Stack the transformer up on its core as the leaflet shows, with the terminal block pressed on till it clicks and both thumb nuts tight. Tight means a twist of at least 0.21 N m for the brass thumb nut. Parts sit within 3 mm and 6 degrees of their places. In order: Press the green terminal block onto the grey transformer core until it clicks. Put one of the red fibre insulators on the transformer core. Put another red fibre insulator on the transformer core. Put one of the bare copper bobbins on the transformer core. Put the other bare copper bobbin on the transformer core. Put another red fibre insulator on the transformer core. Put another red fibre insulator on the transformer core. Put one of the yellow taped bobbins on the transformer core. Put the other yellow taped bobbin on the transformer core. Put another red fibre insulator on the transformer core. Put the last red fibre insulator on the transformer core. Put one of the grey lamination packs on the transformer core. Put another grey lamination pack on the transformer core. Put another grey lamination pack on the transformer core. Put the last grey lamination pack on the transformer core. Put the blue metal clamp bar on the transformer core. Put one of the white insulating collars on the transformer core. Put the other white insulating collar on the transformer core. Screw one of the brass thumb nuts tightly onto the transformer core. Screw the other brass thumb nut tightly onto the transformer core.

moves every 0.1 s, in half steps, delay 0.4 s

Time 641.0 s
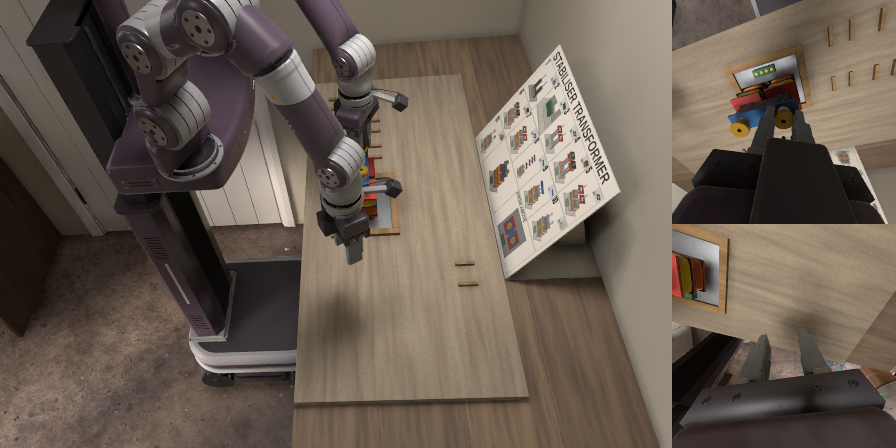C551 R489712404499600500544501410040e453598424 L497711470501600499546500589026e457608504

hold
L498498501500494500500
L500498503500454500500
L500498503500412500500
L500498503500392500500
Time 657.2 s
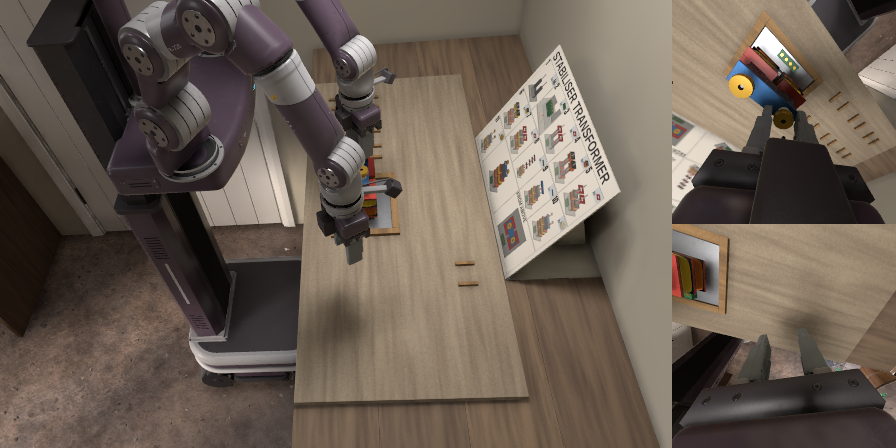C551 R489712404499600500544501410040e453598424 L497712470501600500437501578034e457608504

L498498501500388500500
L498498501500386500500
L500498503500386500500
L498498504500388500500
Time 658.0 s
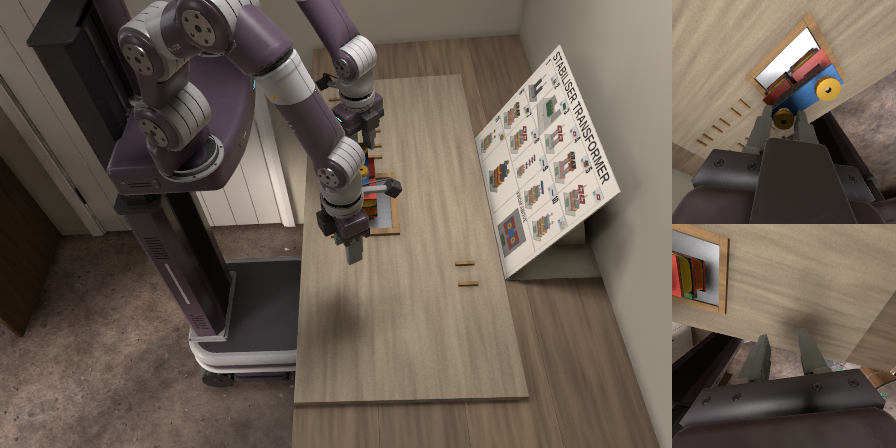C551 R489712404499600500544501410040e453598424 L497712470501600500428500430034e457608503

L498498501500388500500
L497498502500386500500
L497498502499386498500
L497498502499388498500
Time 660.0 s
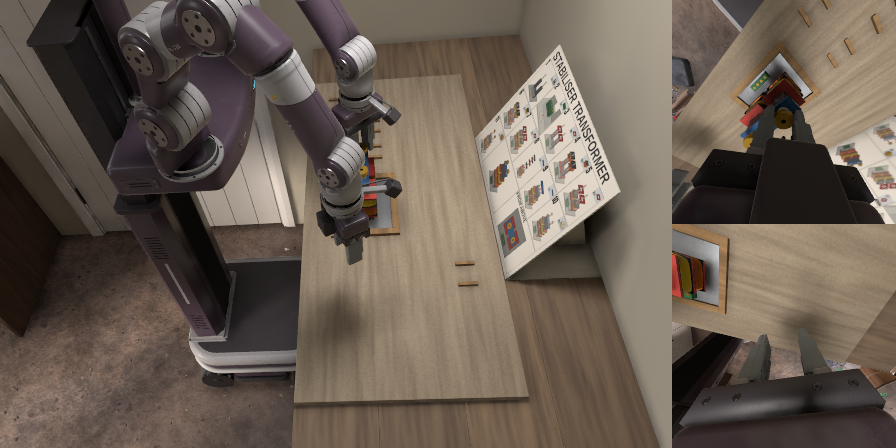C551 R489712404499600500544501410040e453598424 L497712470501600500580499560027e457608503

L497498502500608500500
L497498502500614500500
L497498502500614500500
L497498502500614500500
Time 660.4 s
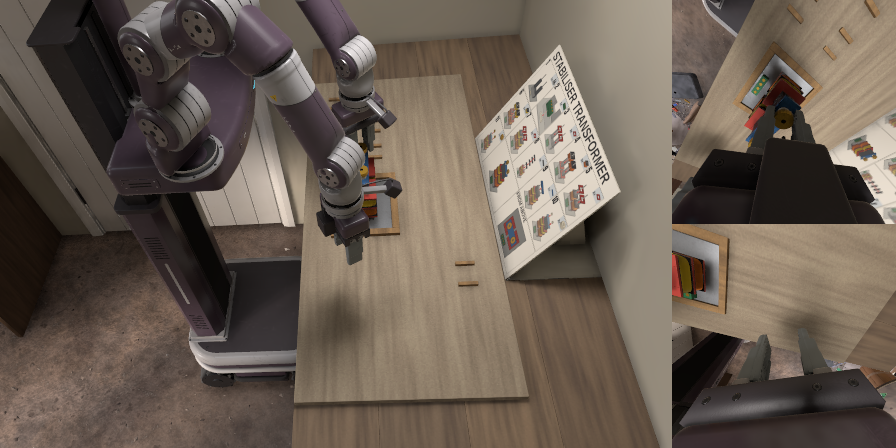C551 R489712404499600500544501410040e453598424 L497712470501600500592499540027e457608503

L497498502500614500500
L497498502500614500500
L497498502500612500500
L497498502500612500500
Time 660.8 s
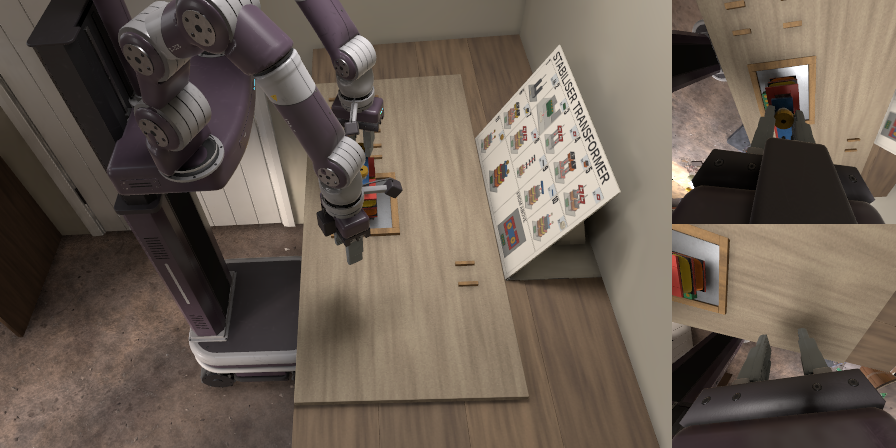C551 R489712404499600500544501410040e453598424 L497712470501600500591499460027e457608503

L497498502500614500500
L497498502500614500500
L497498502502614499500
L497498502502612499500
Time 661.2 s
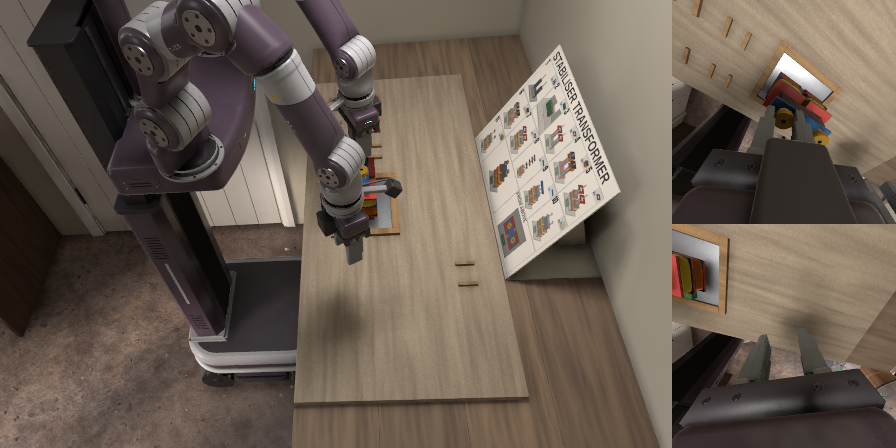C551 R489712404499600500544501410040e453598424 L497712470501600499532499405027e457607504

L497498502502612499500
L497498502503614500500
L497498502503614500500
L497500502500614500500
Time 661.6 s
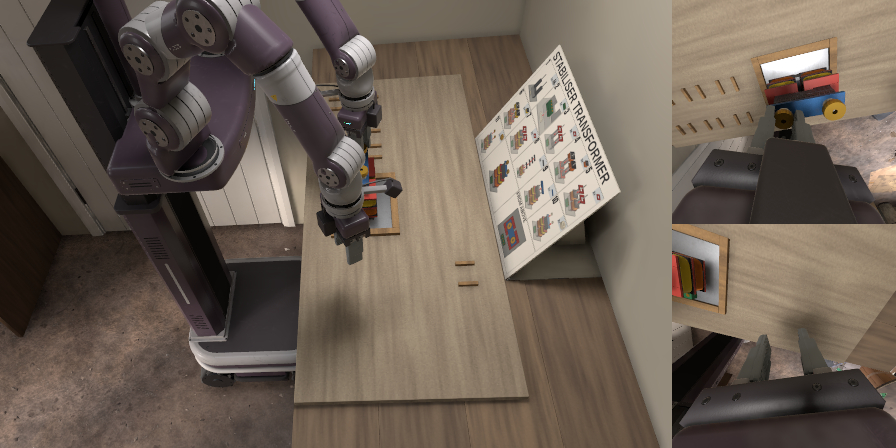C551 R489712404499600500544501410040e453598424 L497712470501600499451500413027e457607504

L497500502500614500500
L497500502500614500500
L497500502500612500500
L497500502500612500500
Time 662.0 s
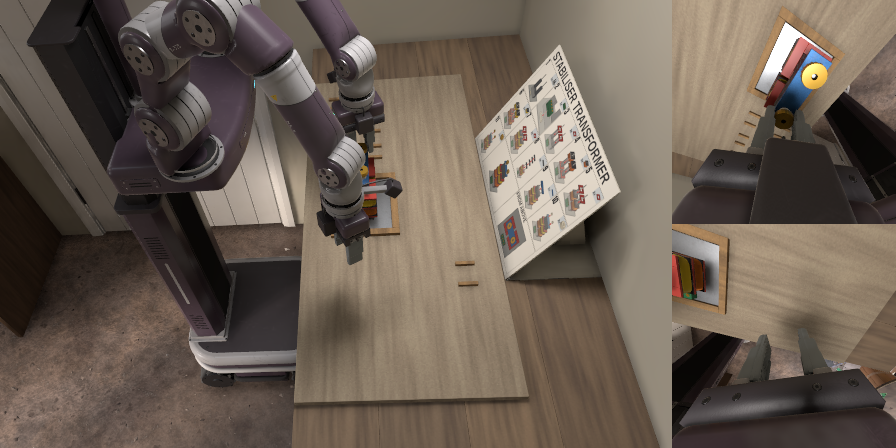C551 R489712404499600500544501410040e453598424 L497712470501600500403501478027e457608503

L497500502500614500500
L497500502500614500500
L498500504500612500500
L498500504500612500500
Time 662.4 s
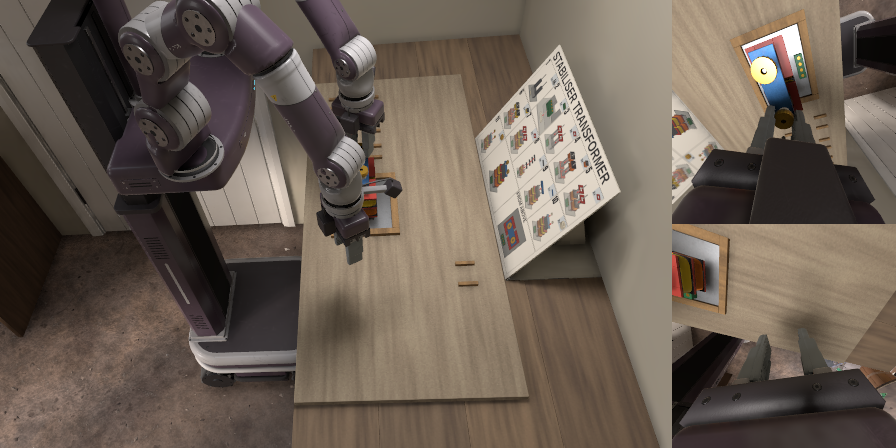C551 R489712404499600500544501410040e453598424 L497712470501600500418501557027e457608503

L498500504500614500500
L498500504500606500500
L498500504500568500500
hold
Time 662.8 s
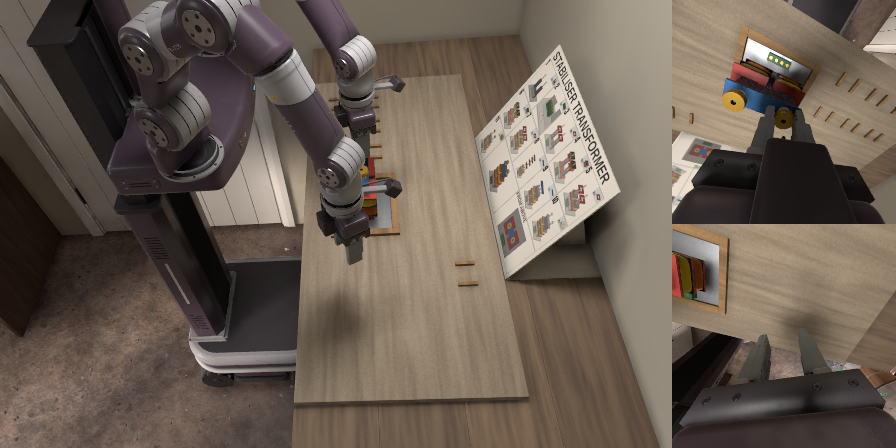C551 R489712404499600500544501410040e453598424 L497712470501600500487501599027e457608503

hold
hold
L498500504500500500510
L498500504500500500507
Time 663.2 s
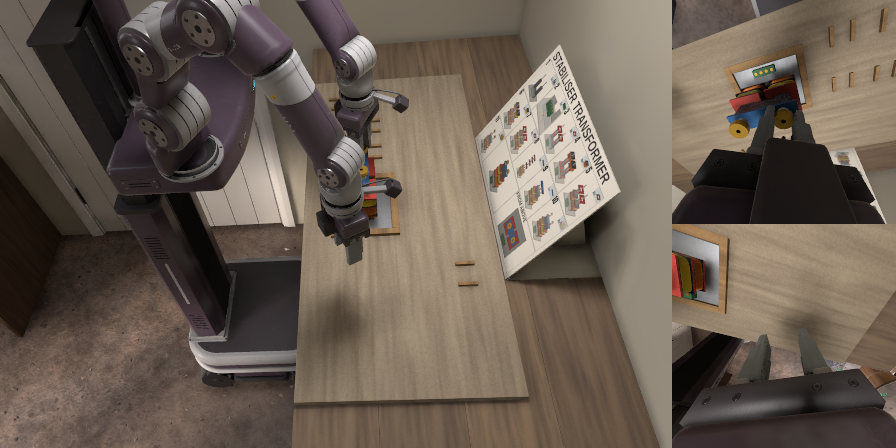C551 R489712404499600500544501410040e453598424 L497712470501600499546500589027e457608503

hold
hold
L497496500502476499500
L498496501500434500500
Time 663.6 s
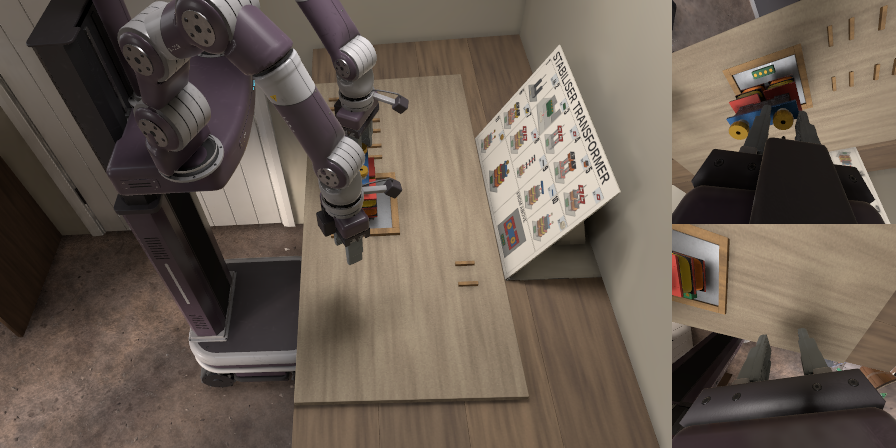C551 R489712404499600500544501410040e453598424 L497712470501600500547500588037e458608503

L497498502500404500500
L497498502500392500500
L497498502499392498500
L498498501499392498500
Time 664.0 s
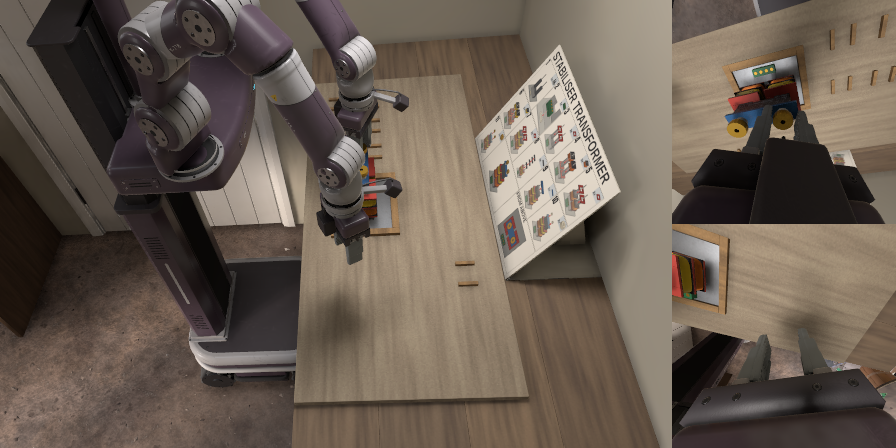C551 R489712404499600500544501410040e453598424 L497712470501600500535500594034e457608503

L497498502500392500500
L497498502500392500500
L498498501500394500500
L498498501500394500500
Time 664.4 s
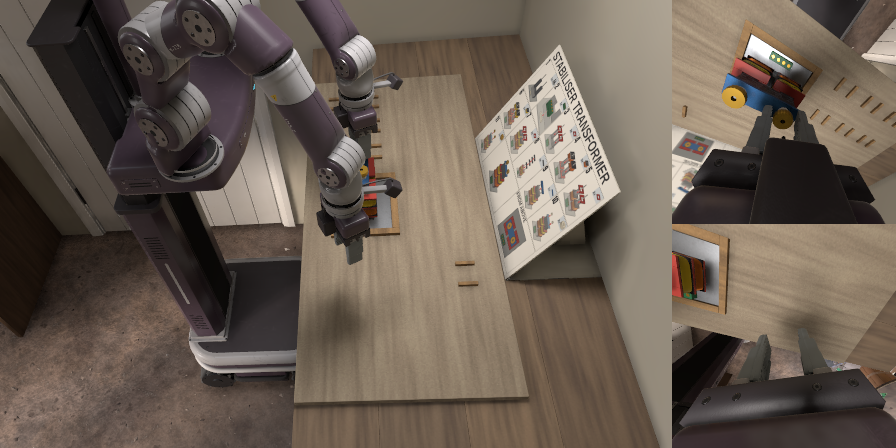C551 R489712404499600500544501410040e453598424 L497712470501600499459501591034e457607503

L497498502500392500500
L497498502500392500500
L498498501500392500500
L498498501500394500500
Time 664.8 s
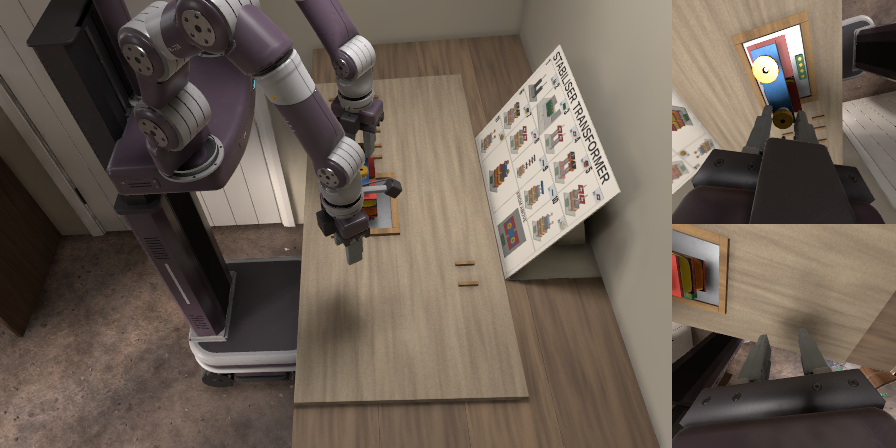C551 R489712404499600500544501410040e453598424 L497712470501600500406501535034e457607503

L498500501500394500500
L498498501499392498500
L500498503499392498500
L498498504499392498500
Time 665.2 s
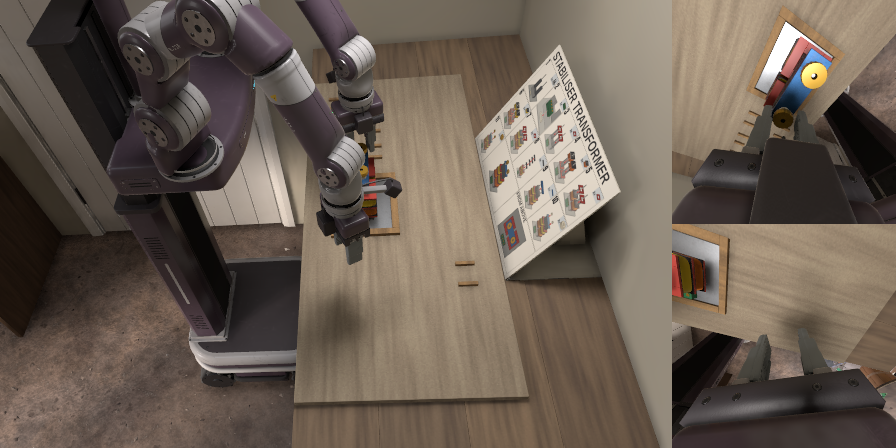C551 R489712404499600500544501410040e453598424 L497712470501600500409501458034e457607503

L497498502500392500500
L498498501498394501500
L498498501497394500500
L498498504499392498500
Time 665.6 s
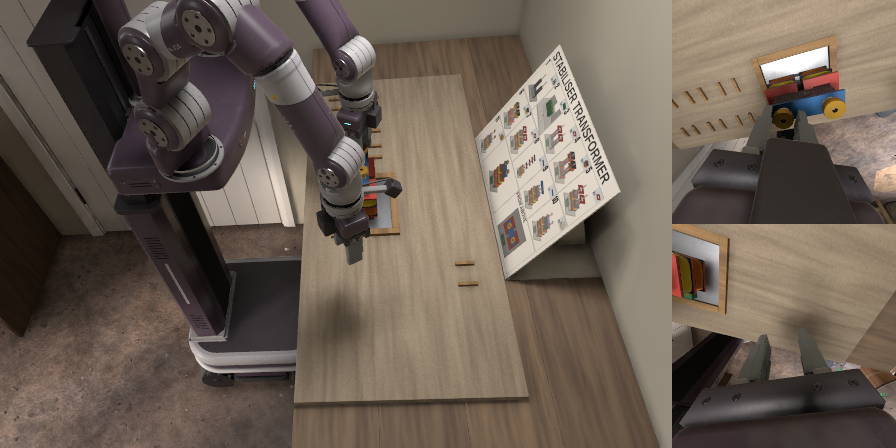C551 R489712404499600500544501410040e453598424 L497712470501600500466501406034e457607503

L497498502500416500500
L497498502500458500500
hold
hold
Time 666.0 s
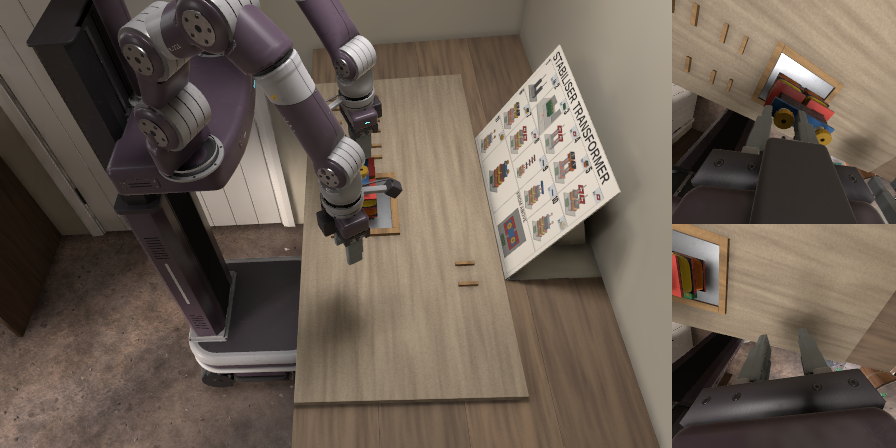C551 R489712404499600500544501410040e453598424 L497712470501600500543499410034e457607503

L498498501500502500466
hold
hold
hold
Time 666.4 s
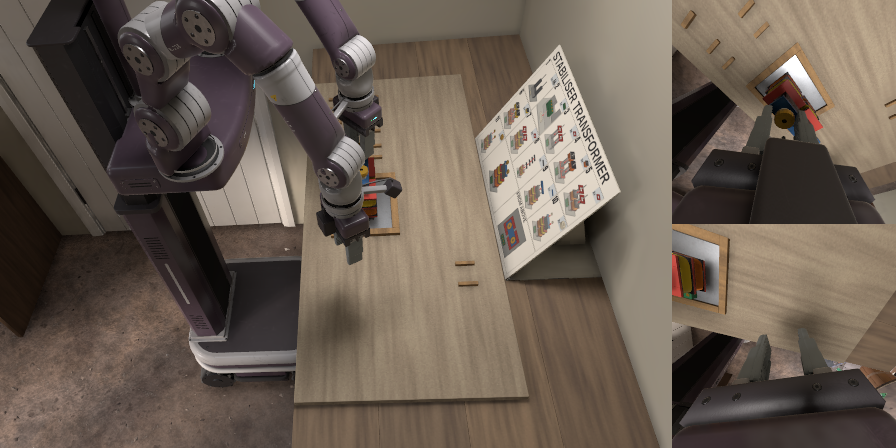C551 R489712404499600500544501410040e453598424 L497712470501600500567499426034e457607503

L497500502500506500500
L498500504500542500500
L498500504500582500500
L498500504500600500500
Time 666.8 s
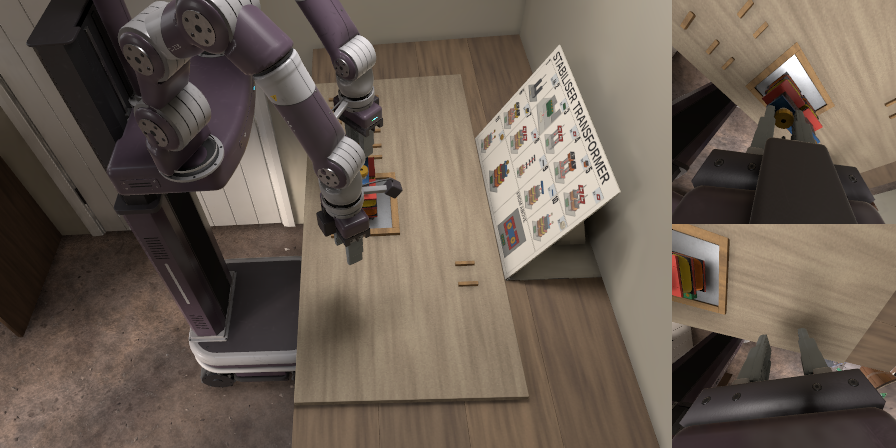C551 R489712404499600500544501410040e453598424 L497712470501600500566499425027e457607503

L498500504500604500500
L500500503500604500500
L500498503500604500500
L500498503500604500500
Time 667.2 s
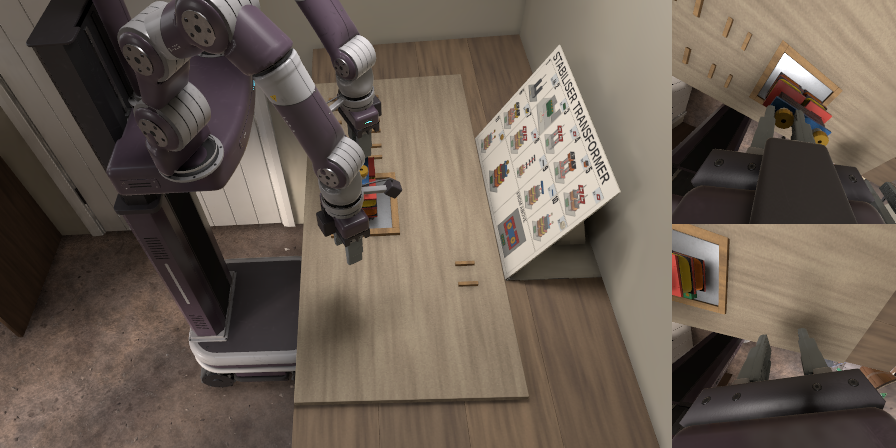C551 R489712404499600500544501410040e453598424 L497712470501600500532499405027e457607503

L500498503500604500500
L500498503500604500500
L501498502502604499500
L501498502502604499500
